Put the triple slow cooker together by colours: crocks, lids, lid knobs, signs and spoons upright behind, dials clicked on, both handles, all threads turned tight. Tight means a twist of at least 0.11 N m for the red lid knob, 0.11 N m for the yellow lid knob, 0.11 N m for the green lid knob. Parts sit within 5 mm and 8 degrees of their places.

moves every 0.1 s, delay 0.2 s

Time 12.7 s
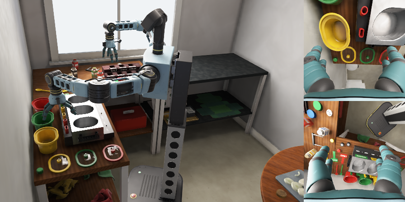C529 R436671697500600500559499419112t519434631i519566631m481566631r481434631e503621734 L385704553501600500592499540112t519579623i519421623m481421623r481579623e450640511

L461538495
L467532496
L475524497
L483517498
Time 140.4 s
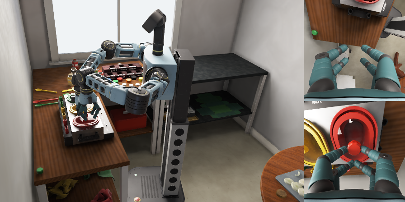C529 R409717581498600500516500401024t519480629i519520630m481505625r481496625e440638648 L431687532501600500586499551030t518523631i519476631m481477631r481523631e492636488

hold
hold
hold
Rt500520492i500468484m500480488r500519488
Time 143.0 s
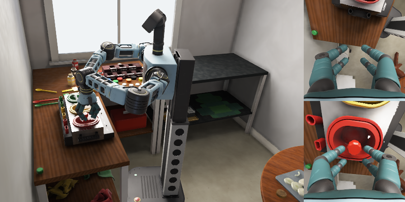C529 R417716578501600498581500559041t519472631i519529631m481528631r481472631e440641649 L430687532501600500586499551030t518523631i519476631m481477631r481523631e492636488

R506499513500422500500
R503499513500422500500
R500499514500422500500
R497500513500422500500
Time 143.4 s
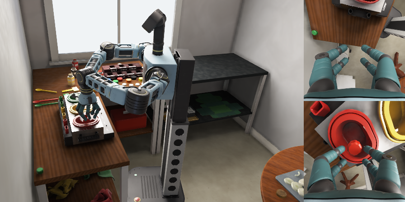C529 R419716582502600500496500600041t519472631i519529631m481528631r481472631e438643654 L430687532501600500586499551030t518523631i519476631m481477631r481523631e492636488

R495500512500422500500
R493500510500422500500
R491499509500422500500
R490499507500428500500
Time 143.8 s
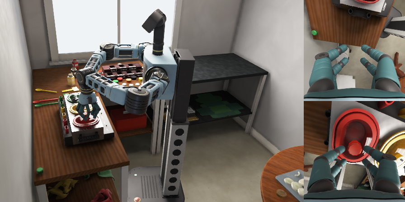C529 R417717585502600502421500562041t519472631i519529631m481528631r481472631e438644656 L430687532501600500586499551030t518523631i519476631m481477631r481523631e492636488

R491499504500440500500
R494500502500457500500
R497500501500475500500
hold
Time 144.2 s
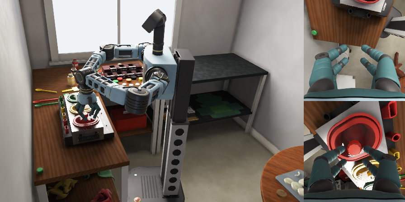C529 R414716586500600502400500496041t519472631i519529631m481528631r481472631e438645657 L430687532501600500586499551030t518523631i519476631m481477631r481523631e492636488

hold
hold
hold
Rt500505500i500495500m500495500r500506500
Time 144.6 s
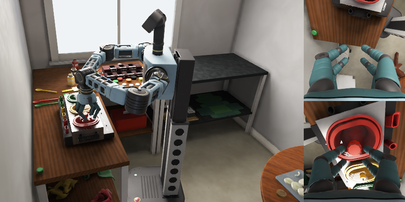C529 R413717586500600502401500486041t519472631i519529631m481528631r481472631e438645656 L430687532501600500586499551030t518523631i519476631m481477631r481523631e492636488

Rt500511500i500489500m500489500r500511500
Rt500504500i500497500m500498500r500502500
Rt500510497i500484495m500484495r500516495
Rt500523490i500465483m500467483r500533483
Rt500535480i500451464m500453465r500548464
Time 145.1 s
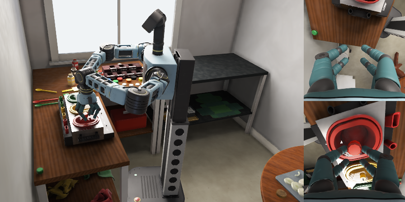C529 R413717586500600502401500486029t519478631i519523631m481521630r481479630e438645656 L430687532501600500586499551030t518523631i519476631m481477631r481523631e492636488

R502499501500502500500t500536478i500450461m500461467r500539467
R504500501500511500500t499537477i500449459m500466471r500534471
R506501501500524500500t499536478m500467472
R508501500500542500500
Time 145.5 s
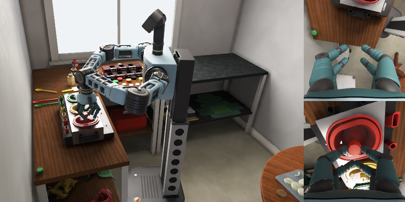C529 R414717586500600503401500489024t519480629i519521630m481505624r481495624e438645656 L430687532501600500586499551030t518523631i519476631m481477631r481523631e492636488

R510500499500556500500m500467471e500496498 Le498500501
R511500497500566500500
R511501495500570500500
R509500493500572500500
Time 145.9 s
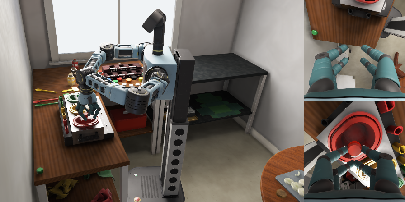C529 R416717586501600502405500533024t518481629i519521630m481505625r481496625e438645656 L431687532501600500586499551030t518523631i519476631m481477631r481523631e492636488

R508500491499572499500
R505500490499573499500
R503500490499573500500
R501501489500573500500
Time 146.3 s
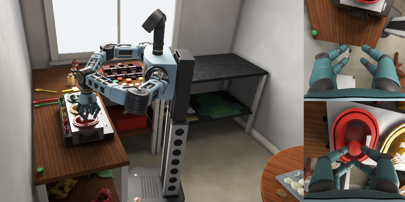C529 R418717583502600501457500590024t518481629i519521630m481505625r481496625e438644655 L430687532501600500586499551030t518523631i519476631m481477631r481523631e492636488

R499501489500572500500
R496502490499572500500e503497489
R494503492499572500500
R492503493499573500500
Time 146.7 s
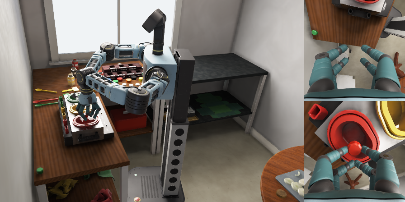C529 R418717580502600499536500593024t518481629i519521630m481505625r481496625e439643652 L430687532501600500586499551030t518523631i519476631m481477631r481523631e492636488

R491504495499573500500
R490505497500572500500
R489505499499572500500
R489505501499572500500
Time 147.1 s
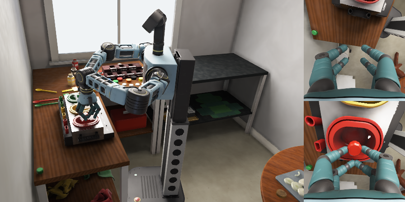C529 R416717577501600498592500539024t518481629i519521630m481505625r481496625e440642649 L431687532501600500586499551030t518523631i519476631m481477631r481523631e492636488

R489505504499573501500t501536479i499449458r500533470
R490505506500573501500
R491505508500571501500
R493505508500561501500
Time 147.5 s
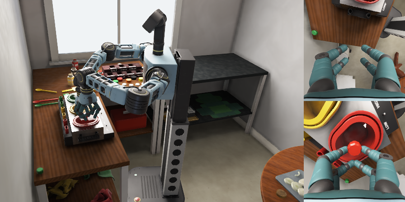C529 R412717577499600498592500461024t518481629i519521630m481505625r481496625e440642647 L431687532501600500586499551030t518523631i519476631m481477631r481523631e492636488

R495505508499548501500
R497505505499531501500
hold
R499505502
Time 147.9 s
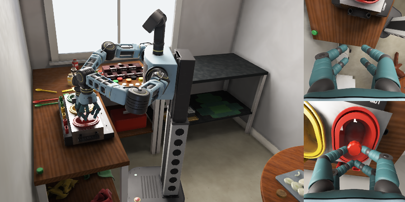C529 R410717579498600499546500411024t519481629i519520630m481505625r481496625e440640647 L431687532501600500586499551030t518523631i519476631m481477631r481523631e492636488

hold
hold
Ri499449458
R499505502500504501500i499449458
R498504502500510501500i499449458
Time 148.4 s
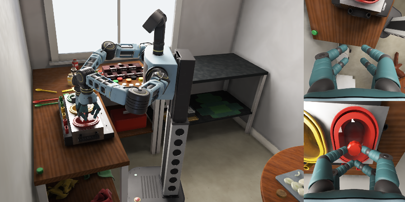C529 R410717580498600499541500409024t518481629i519520630m481505625r481496625e440640647 L431687532501600500586499551030t518523631i519476631m481477631r481523631e492636488

R497504503500513501500i499449458
Ri499449458
Ri499449458
Ri498449458
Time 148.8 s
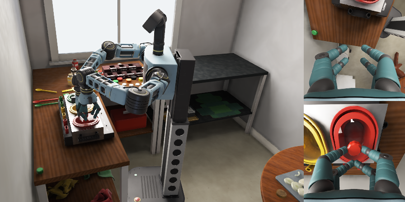C529 R409717580498600499533500405024t518481629i519520630m481505625r481496625e440640647 L431687532501600500586499551030t518523631i519476631m481477631r481523631e492636488

Ri498449458
Ri498449458
Rt500528486i498457472m500473479r500527479
Rt500510497i499483494m500490495r500510495
R499503502t500499500i500501500m500501500r500499500
Rt500497500i500503500m500503500r500497500
R500502501t500495500i500504500m500504500r500496500
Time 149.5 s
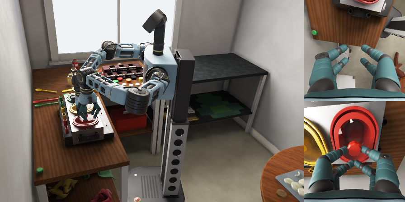C529 R409717580498600499530500405024t518480629i519521630m481505625r481495625e440640647 L431687532501600500586499551030t518523631i519476631m481477631r481523631e492636488

R500500501t500492501i500506500m500514503r500486503
R502497501500500500500i500507500m500516504r500483504
Rt500497502i500503501m500516505r500484505
R502497502i500500501m500511503r500489503
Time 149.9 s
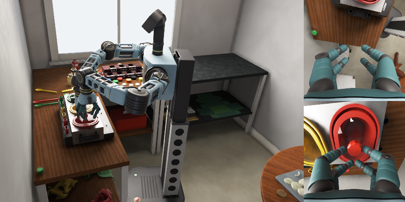C529 R408718580498600499530500405037t518474630i519527630m481513627r481487627e440640647 L430687532501600500586499551030t518523631i519476631m481477631r481523631e492636488

hold
Rm500504501r500496501
hold
hold
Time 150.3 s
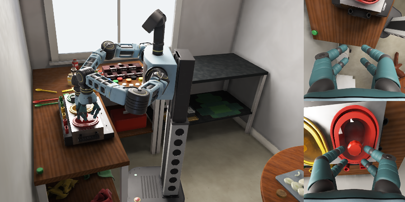C529 R409717580498600500530500404040t518472631i519528631m481526631r481474631e440640647 L430687532501600500586499551030t518523631i519476631m481477631r481523631e492636488

R501492501t501496500i500504500m500504500r500496500
R501483501m500504500r500496500
R501470503
R501463509
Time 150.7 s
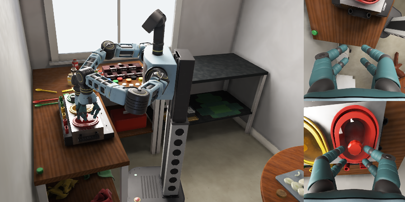C529 R409715580498600499530500405044t519470631i519530631m481530631r481470631e440639648 L430687532501600500586499551030t518523631i519476631m481477631r481523631e492636488

R500466527
R499475546
R497486562
R496493571e501484560
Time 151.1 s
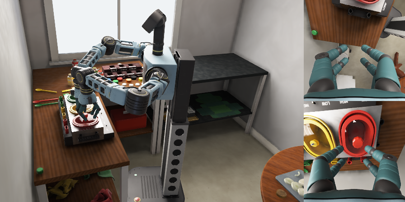C529 R408705586497600499530500405047t519468631i519532631m481531631r481469631e439632655 L431687532501600501586499551030t518523631i519476631m481477631r481523631e492636488

R496498575501499499500
R497499576
R497500577501499499500
R497500577
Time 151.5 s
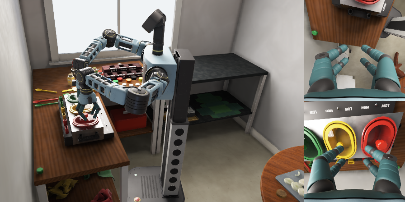C529 R405703609498600499530500405047t519468631i519532631m481531631r481469631e439627675 L430687532501600500586499551030t518523631i519476631m481477631r481523631e492636488

R497501577
R497501577501499499500
R496501577
R496501577501499499500
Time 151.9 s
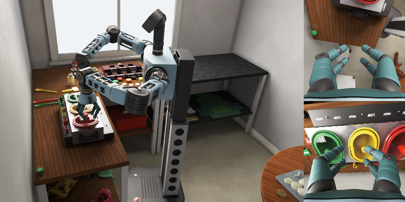C529 R403703630498600499531500405047t519468631i519532631m481531631r481469631e443626690 L430687532501600501586499551030t518523631i519476631m481477631r481523631e492636488

R497501577501499499500e528505542
R497500576
R497500576501499500500
R496500576501499500500
